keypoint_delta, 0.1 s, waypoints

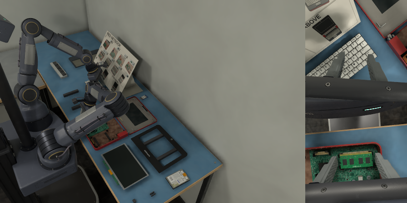R -337 1128 1021, -29 94 -20, -57 0 82, 73. L -265 1061 1253, 34 94 -5, -15 0 -99, 44. Base. Camera 1160, 3 68 73, 100 -5 0

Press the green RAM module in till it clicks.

R500498500499498499500499499 L500500500 B500500500
